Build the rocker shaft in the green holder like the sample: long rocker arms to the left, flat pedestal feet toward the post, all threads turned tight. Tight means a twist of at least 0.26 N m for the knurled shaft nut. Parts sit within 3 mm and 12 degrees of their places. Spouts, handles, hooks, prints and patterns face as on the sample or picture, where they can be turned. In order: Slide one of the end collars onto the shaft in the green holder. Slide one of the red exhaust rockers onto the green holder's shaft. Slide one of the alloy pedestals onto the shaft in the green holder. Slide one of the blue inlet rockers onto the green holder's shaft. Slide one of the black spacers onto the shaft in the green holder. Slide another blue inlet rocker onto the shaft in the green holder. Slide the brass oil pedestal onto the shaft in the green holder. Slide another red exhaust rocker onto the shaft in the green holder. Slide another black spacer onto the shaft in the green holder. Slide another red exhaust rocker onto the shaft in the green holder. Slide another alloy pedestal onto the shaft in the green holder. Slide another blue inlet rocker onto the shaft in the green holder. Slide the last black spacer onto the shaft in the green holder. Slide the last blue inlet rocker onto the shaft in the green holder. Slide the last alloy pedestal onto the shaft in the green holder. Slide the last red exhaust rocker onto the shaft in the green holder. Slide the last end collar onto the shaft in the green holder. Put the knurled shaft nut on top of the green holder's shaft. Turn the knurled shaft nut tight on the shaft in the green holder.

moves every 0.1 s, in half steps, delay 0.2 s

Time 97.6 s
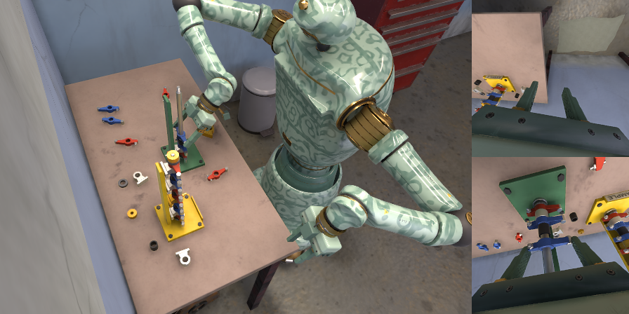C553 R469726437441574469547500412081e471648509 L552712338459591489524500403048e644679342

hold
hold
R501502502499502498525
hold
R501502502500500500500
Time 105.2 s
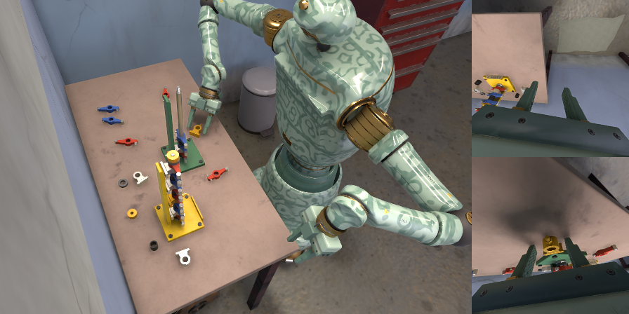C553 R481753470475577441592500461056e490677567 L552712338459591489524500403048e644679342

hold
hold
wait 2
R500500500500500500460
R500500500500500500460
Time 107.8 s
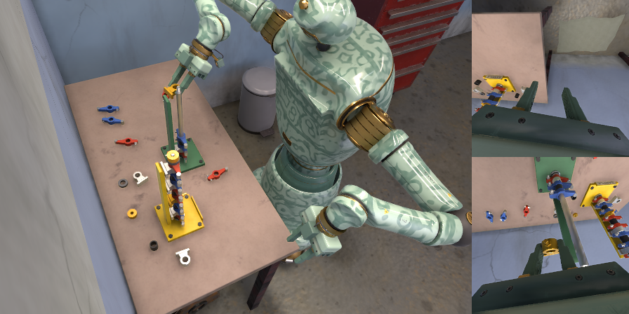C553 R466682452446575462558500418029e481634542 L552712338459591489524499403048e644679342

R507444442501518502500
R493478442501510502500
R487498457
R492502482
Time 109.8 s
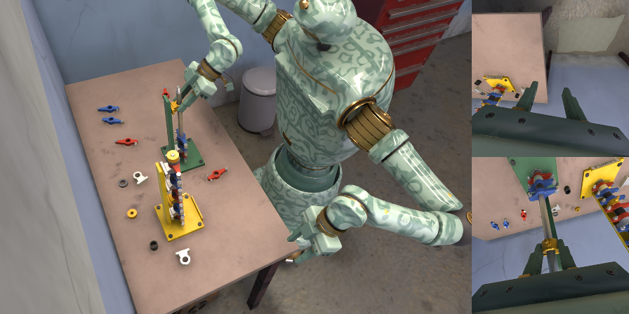C553 R468696438439574472540499409029e476633517 L552712338459591489524499403048e644679342

R503596501
R503588501500502500500
R503566501
R503540501
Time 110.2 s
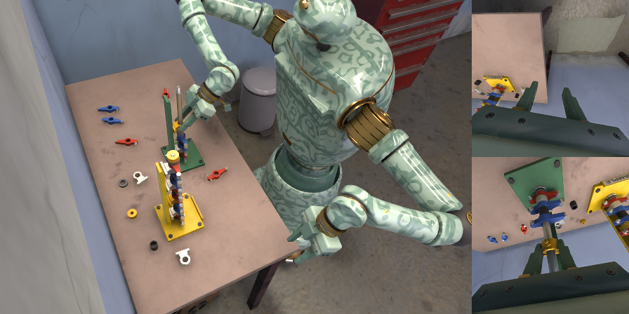C553 R468717438439574473540500408029e471646511 L552712338459591489524499403048e644679342

R503518501
hold
hold
R500500500499500498526
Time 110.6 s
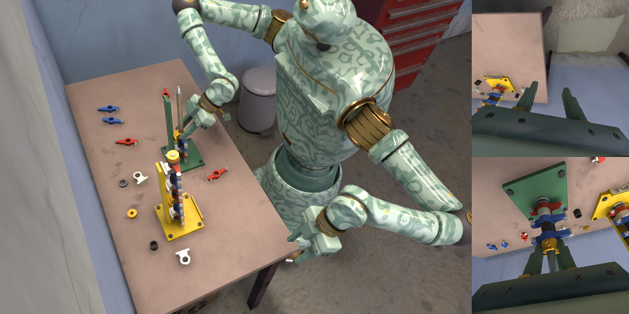C553 R469723439438574473540500408029e470650510 L552712338459591489524499403048e644679342

hold
hold
hold
R506498504
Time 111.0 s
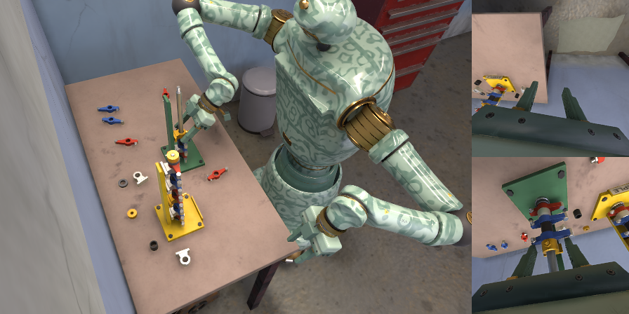C553 R468723438439574473540499408055e470650510 L552712338459591489524500403048e644679342

R526494513
R549488520502498499500
R562486516504490494500
R564490506506480489500
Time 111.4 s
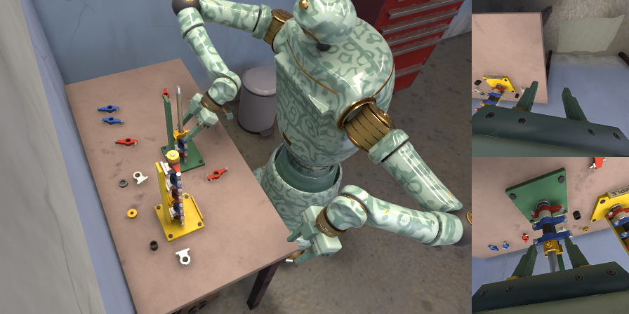C553 R474722441439575473540499409055e471648509 L552712338459591489524499403048e644679342

R549498493509474485500
R531502481510470484500
R521504475510466484500
R520506477511466486500
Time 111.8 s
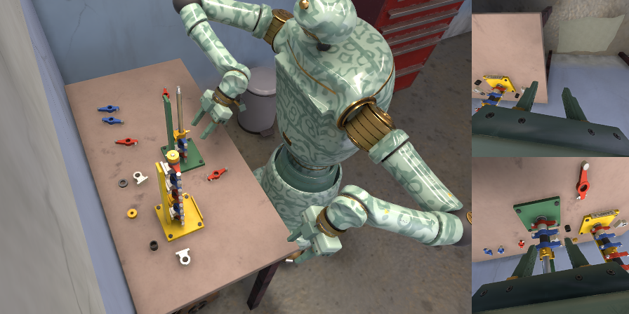C553 R484721439452582468556500417055e471647511 L552712338459591489524500403048e644679342

R519506480510466489500
R516506482508464490500
R513508485507462492500
R512508488506462495500
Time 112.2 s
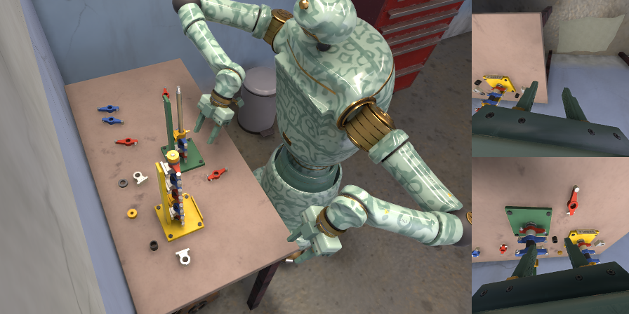C553 R489723434471589464578499437055e470650513 L552712338459591489524500403048e644679342

R510508489504462498500
R507508492502462499500
R507510492502462499500e499510512
R509510491502462499500
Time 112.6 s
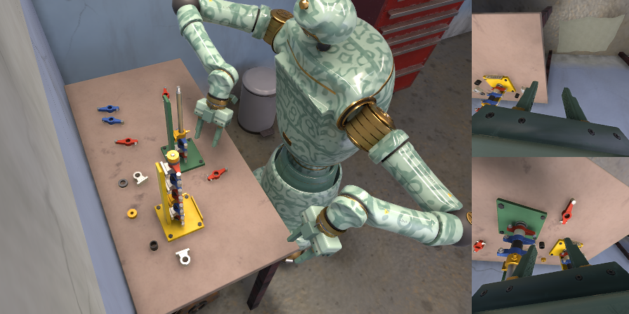C553 R490724432482590460591500458055e470654516 L552712338459591489524500403048e644679342

R513512490501462502500
R514514487501464502500
R516516486500462500500
R518518485500462500500
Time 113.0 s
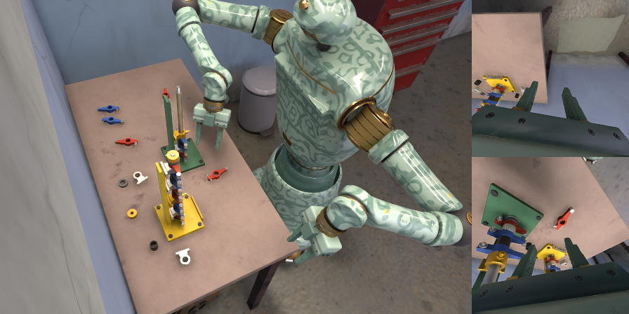C553 R493727430494591458599500485055e469656517 L552712338459591489524499403048e644679342

R519518485500462500500
R519520483500462500500
R519520483498462501500
R517522484496462500500
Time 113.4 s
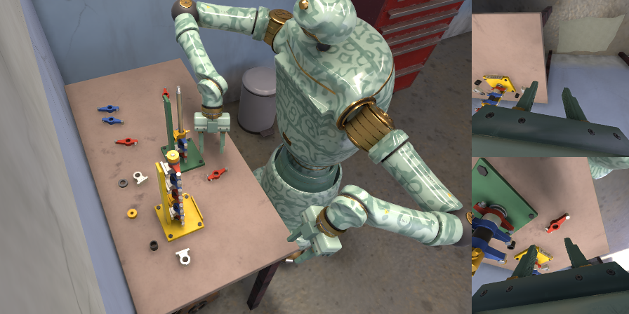C553 R497732427506591458599500514055e469661514 L552712338459591489524499403048e644679342

R515522484496462500500
R514522483496464500500
R516520482496464500500
R515520484495464498500
